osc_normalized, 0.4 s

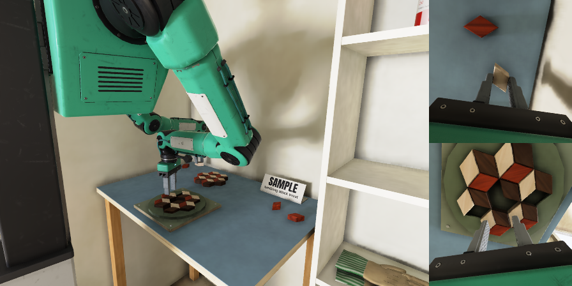R 317 208 68, 0 1 -100, -83 -55 0, 42. L 668 513 53, 0 0 -100, 100 -1 0, 28. Camera -94 -607 452, 60 77 -21, 79 -62 0

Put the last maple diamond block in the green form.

[0.385, -0.354, 0.048, 0.001, 0.002, -0.526, 0.24, -0.395, -0.421, 0.140, -0.006, 0.004, -0.114, 1.00]
